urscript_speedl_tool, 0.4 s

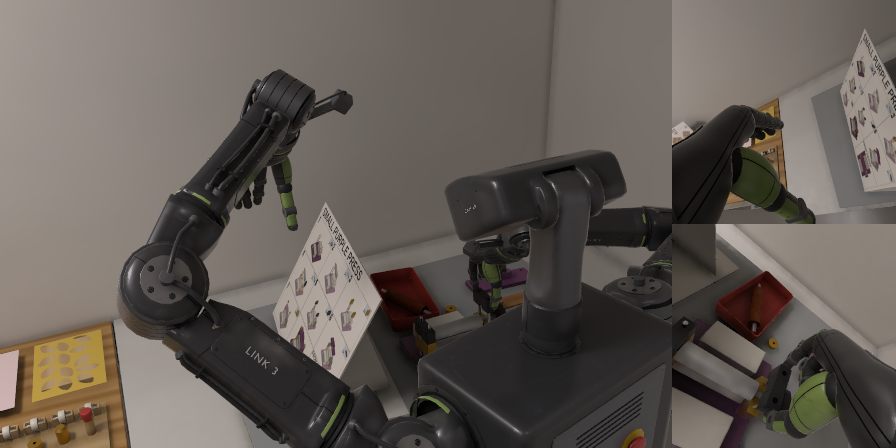R 243 768 1180, -1 100 -1, -35 0 94, 34, tips 15 13 124, 15 79 125, 6 45 62, -10 42 56, -22 42 51. L -131 442 950, 0 100 0, 57 0 -82, 96, tips 15 12 123, 21 -106 124, 4 -106 125, -13 -107 122, -28 -104 102. Base. Camera 912, -3 45 89, 100 8 0

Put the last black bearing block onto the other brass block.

speedl(in_tool([0.000, 0.000, 0.022, 0.00, 0.00, 0.00]), a=5) # right
rq_move(206) # right
set_thumb([0.000, 0.000, 0.000]) # right
set_index([0.000, 0.000, 0.000]) # right
set_middle([0.000, 0.000, 0.000]) # right
set_ring([0.000, 0.000, 0.000]) # right
set_little([0.000, 0.000, 0.000]) # right
speedl(in_tool([0.000, 0.000, 0.000, 0.00, 0.00, 0.00]), a=5) # left
rq_move(0) # left
set_thumb([0.000, 0.000, 0.000]) # left
set_index([0.000, 0.000, 0.000]) # left
set_middle([0.000, 0.000, 0.000]) # left
set_ring([0.000, 0.000, 0.000]) # left
set_little([0.000, 0.000, 0.000]) # left
set_base([0.000, 0.000, 0.000])
